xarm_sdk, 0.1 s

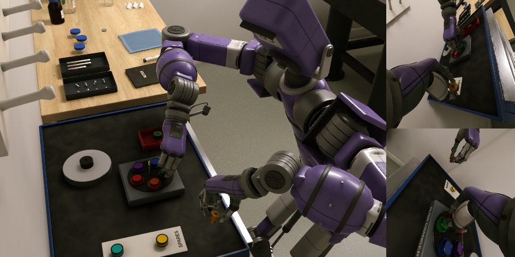R 452 -7 59, 35 0 -94, 25 96 10, 5, tips 13 34 123, 15 64 125, 6 43 74, -10 40 66. L 402 223 108, 31 6 -95, -53 84 -12, 17, tips 16 -30 124, 25 -64 125, 6 -60 125, -10 -43 56. Base. Camera 665 862 888, -25 -75 -61, -95 32 -1
right.set_servo_cartesian([452.2, -6.6, 59.4, 174.2, 20.0, 163.4])
right.set_gripper_position(43)
right.move_thumb(12.7, 33.9, 122.9)
right.move_index(15.4, 64.2, 125.1)
right.move_middle(6.3, 43.4, 74.4)
right.move_ring(-9.9, 40.4, 66.1)
left.set_servo_cartesian([402.1, 223.1, 107.8, -172.9, 16.9, -145.5])
left.set_gripper_position(154)
left.move_thumb(15.9, -29.5, 123.9)
left.move_index(24.5, -63.9, 125.2)
left.move_middle(6.1, -59.8, 125.0)
left.move_ring(-10.1, -42.8, 55.7)
base.move(0.0, 0.0, 0.0)

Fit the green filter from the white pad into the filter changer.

right.set_servo_cartesian([452.3, -8.9, 56.8, 174.4, 19.4, 163.3])
right.set_gripper_position(209)
right.move_thumb(19.7, 15.4, 125.9)
right.move_index(15.4, 66.2, 125.1)
right.move_middle(6.2, 43.3, 74.8)
right.move_ring(-9.9, 40.4, 66.6)
left.set_servo_cartesian([402.8, 222.6, 108.1, -172.9, 16.9, -145.5])
left.set_gripper_position(16)
left.move_thumb(18.4, -42.7, 119.9)
left.move_index(22.4, -52.7, 121.7)
left.move_middle(6.2, -58.9, 124.7)
base.move(-0.1, 0.0, 0.0)
